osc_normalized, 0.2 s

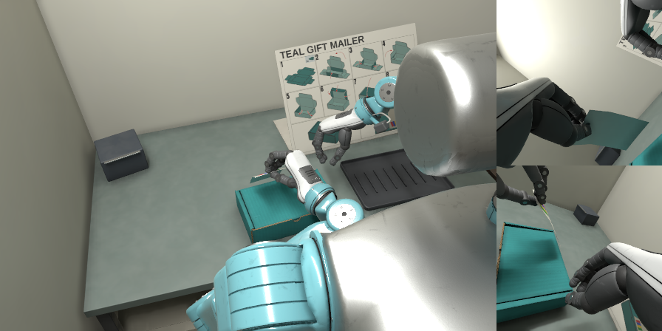R 565 41 966, -18 18 -97, 51 86 7, 9, tips 15 35 124, 21 58 125, 4 59 125. L 482 184 1025, 62 55 -56, -60 -12 -79, 0, tips 15 -40 123, 21 -51 125, 4 -51 124. Base. Camera -204 261 1666, 74 -2 -67, -10 -99 -7

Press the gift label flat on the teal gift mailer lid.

[0.000, 0.000, 0.000, 0.000, 0.000, 0.000, 0.83, 0.000, 0.000, 0.000, 0.000, 0.000, 0.000, 0.000, 0.000, 0.000, 0.031, -0.159, -0.063, 0.000, 0.000, 0.000, 1.00, 0.001, -0.014, -0.007, 0.000, 0.000, 0.000, 0.000, 0.000, 0.000, 0.000, 0.000, 0.000]
